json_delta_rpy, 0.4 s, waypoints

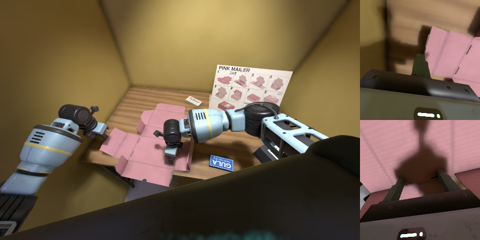R 412 -52 15, 0 1 -100, 89 -46 0, 85. L 569 284 66, 14 -4 -99, -42 -91 -2, 0. Base. Camera 143 -17 607, 63 -16 -76, -24 -97 0

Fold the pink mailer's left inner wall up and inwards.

{"right": {"position": {"x": -2.4, "y": -3.7, "z": -10.7}, "rotation": {"roll": -0.4, "pitch": 0.4, "yaw": -0.1}}, "left": {"position": {"x": -21.9, "y": -49.7, "z": 2.2}, "rotation": {"roll": -1.4, "pitch": -0.9, "yaw": -0.3}}}
